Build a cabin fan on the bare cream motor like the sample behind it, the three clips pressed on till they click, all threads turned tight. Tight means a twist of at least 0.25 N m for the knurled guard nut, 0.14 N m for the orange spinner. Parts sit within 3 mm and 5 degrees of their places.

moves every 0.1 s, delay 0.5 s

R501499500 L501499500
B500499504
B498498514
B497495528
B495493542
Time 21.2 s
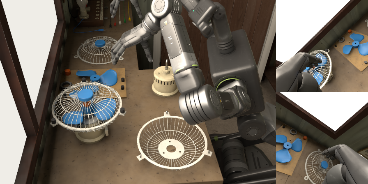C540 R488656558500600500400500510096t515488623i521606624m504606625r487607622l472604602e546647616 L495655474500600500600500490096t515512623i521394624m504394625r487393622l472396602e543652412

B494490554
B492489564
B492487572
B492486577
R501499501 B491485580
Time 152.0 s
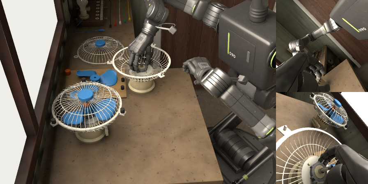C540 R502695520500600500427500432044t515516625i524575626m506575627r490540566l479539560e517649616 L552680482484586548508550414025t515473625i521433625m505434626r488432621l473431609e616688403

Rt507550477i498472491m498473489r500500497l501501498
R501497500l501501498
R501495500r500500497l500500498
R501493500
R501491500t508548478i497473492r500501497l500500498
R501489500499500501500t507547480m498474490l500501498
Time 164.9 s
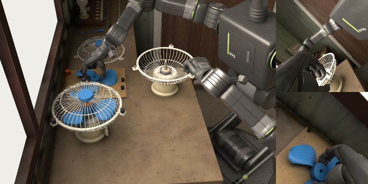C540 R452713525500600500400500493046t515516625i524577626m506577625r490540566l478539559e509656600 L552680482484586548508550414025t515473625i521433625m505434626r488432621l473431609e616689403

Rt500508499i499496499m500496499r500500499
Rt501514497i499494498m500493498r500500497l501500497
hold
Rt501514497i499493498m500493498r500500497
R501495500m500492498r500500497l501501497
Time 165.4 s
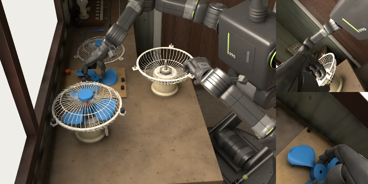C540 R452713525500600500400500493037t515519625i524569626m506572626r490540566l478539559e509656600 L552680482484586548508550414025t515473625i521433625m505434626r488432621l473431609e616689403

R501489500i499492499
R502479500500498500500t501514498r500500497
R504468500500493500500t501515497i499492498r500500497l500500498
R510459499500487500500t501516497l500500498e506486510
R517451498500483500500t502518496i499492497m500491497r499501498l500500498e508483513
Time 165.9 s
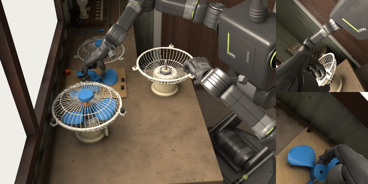C540 R452713525500600500400500493035t515520624i524569625m506571625r490540563l479539556e509656600 L552680482484586548508550414025t515473625i521433625m505434626r488432621l473431609e616689403

R526451497500482500500t502520496i499491498r499501498l500501498e508484513
R533455496500482500500e509486512
R539460494500481500500t502519496r500501499
R544463494500481500500r500502499l500501499
R548468494500481500500
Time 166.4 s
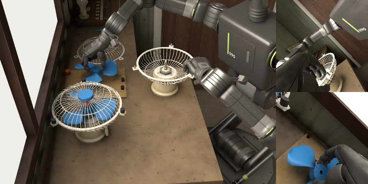C540 R454699525500600500402500481035t515520624i524568625m506571626r491540558l479540553e511652602 L552680482484586548508550414025t515473625i521433625m505434626r488432621l473431609e616688403

R548473493500482500500
R550478493500482499500
R553481492500481499500e506492506
R555485493500481499500
R556488492500481500500
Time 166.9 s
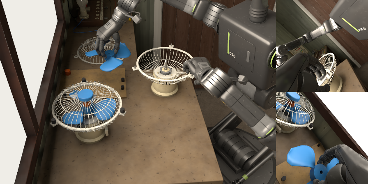C540 R472679523499600500413499451034t515520625i525568626m507571625r490542556l478541551e515645609 L552680482484586548508550414025t515473625i521433625m505434626r488432621l473431609e616688403

R555493492500481500500
R556498492500481499500
R555504492500482499500t503519496r500501500e500497499
R551509493500483499500e500496496
R539511495500487499500
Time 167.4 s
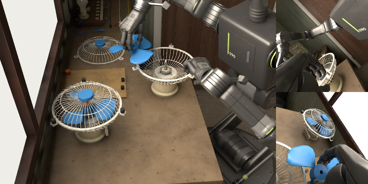C540 R498670519499600500433499426034t515520625i525568626m507571625r490542556l478542551e518642613 L552680482484586548508550414025t515473625i521433625m505434626r488432621l473431609e616689403

R523511497500492499500
R510508499500496499500
R503504500
hold
hold
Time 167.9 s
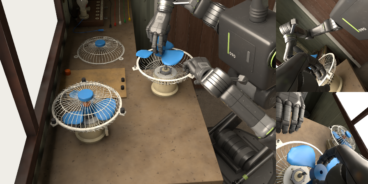C540 R524671515499600500459500409034t516520625i525568626m507571625r490543556l478542551e519640613 L552680482484586548508550414025t515473625i521433625m505434626r488432621l473431609e616688403

R501499500
R502501499500500501500
R502503499
R503504499499500501500
R502503499499500501500
R501502500
R501502501
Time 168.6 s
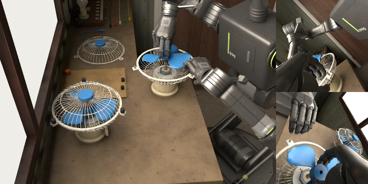C540 R528674514500600500464500407034t516520625i525568626m507571625r490543556l478542551e518641613 L552680482484586548508550414025t515473625i521433625m505434626r488432621l473431609e616688403

R501502501
R501502500
R501503500
R501504500
R501505501
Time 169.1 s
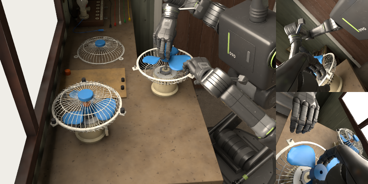C540 R528676514499600499464499407034t516520625i525568626m507571625r490543556l478542551e518642612 L552680482484586548508550414025t515473625i521433625m505434626r488432621l473431609e616688403

R501504501
R501504500
R501504500
R501505500
R501505500
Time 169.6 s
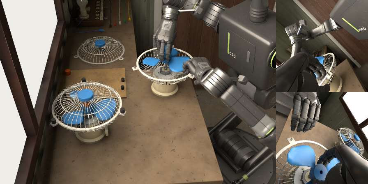C540 R528678514499600499464499407034t516520625i525568626m507571625r490543556l478542551e518643613 L552680482484586548508550414025t515473625i521433625m505434626r488432621l473431609e616688403

R501505500
R501504501
R501504501
R501504500
R501504500
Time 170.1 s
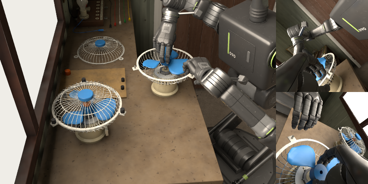C540 R528681514499600499464499407034t516520625i525568626m507571625r490543556l478542551e517644613 L552680482484586548508550414025t515473625i521433625m505434626r488432621l473431609e616688403

R501504500
R501504500
R501503500
R501502501
hold
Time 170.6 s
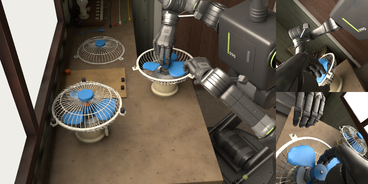C540 R528684514499600499464499407034t516520625i525568626m507571625r490543556l478542551e517645613 L552680482484586548508550414025t515473625i521433625m505434626r488432621l473431609e616688403

hold
R501499500
hold
hold
Rt501510499i499495499m500495499
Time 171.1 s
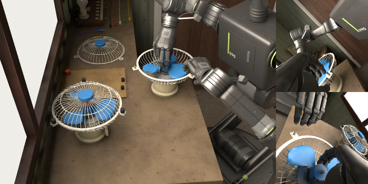C540 R528686514499600499464499407034t516520625i525568626m507571625r490543556l478542551e517646613 L552680482484586548508550414025t515473625i521433625m505434626r488432621l473431609e616688403

Rt500499500i500499500m500499500
Ri500501500m500501500
Rt500499500i500502500m500502500
Rt500499500i500503500m500503500
Rt500498500i500503500m500503500
Rt500495500i500509500m500506500r500498503l500499503
Rt500496500i499507500m500504500r500497504
Rt500499500r500498506l501498506
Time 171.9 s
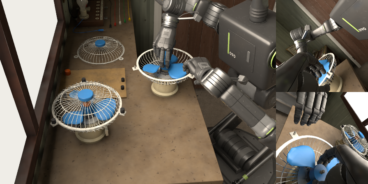C540 R528686514499600499464499407037t516518625i525568626m507571626r490543556l478542551e517646613 L552680482484586548508550414025t515473625i521433625m505434626r488432621l473431609e616688403

Rl500499503
R501494501t500502500r500500503
R501484501r500500502l500500502
R497477501500502500500r500500502e504488500
R491478502499506500500t499500500r500500502
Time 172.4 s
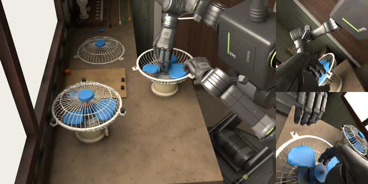C540 R528686514499600499464499407049t516514625i524577626m507578626r490541559l478541553e517646613 L552680482484586548508550414025t515473625i521433625m505434626r488432621l473431609e616688403

R478483506499512500500r500500502l500500502
R463488510498519499500
R452494513497525499500
R447500514496528499500
R447506514496528500500
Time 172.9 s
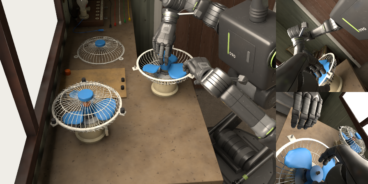C540 R527680514499600499462499407047t516516625i524578626m507578626r490540564l478540557e517644613 L552680482484586548508550414025t515473625i521433625m505434626r488432621l473431609e616688403

R446510514497528500500
R447513514497529500500e498506500
R449516513497529501500e497504498
R450518513497528502500e496503495
R450521513497528502500
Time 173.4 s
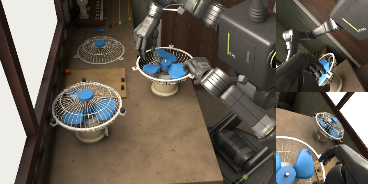C540 R506677519500600495431496428048t515515625i524578626m507578626r490540566l478540559e519645617 L552680482484586548508550414025t515473625i521433625m505434626r488432621l473431609e616689403

R451521512496528502500
R451522512497528503500
R452522512497528503500
R452524511497528503500
R452524511498529503500
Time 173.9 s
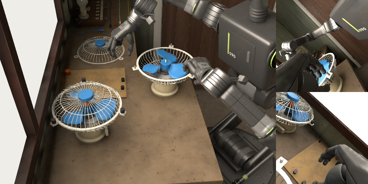C540 R480685526495599490405493469048t515515625i524578626m507578626r490540566l478540559e518648617 L552680482484586548508550414025t515473625i521433625m505434626r488432621l473431609e616689403

R452523511498528504500e487504469
R452523511498528504500
R452521511498528504500
R452521511499527504500
R453516510500526504500
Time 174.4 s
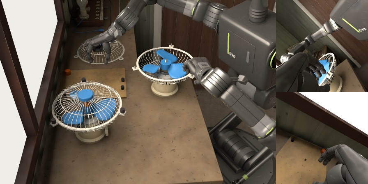C540 R454697532487598489402489517048t515515625i524578626m507578626r490540566l478540559e514652610 L552680482484586548508550414025t515473625i521433625m505434626r488432621l473431609e616689403

R462511507500520503500
R475505503500512502500
R487501501500505502500
R496499500
hold
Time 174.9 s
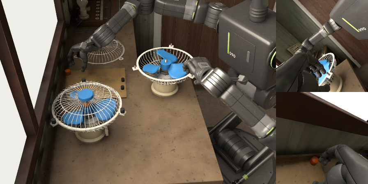C540 R429708539477597495422485561048t515515625i524578626m507578626r490540566l478540559e507656593 L552680482484586548508550414025t515473625i521433625m505434626r488432621l473431609e616688403

R501499500500500500500
hold
hold
hold
hold
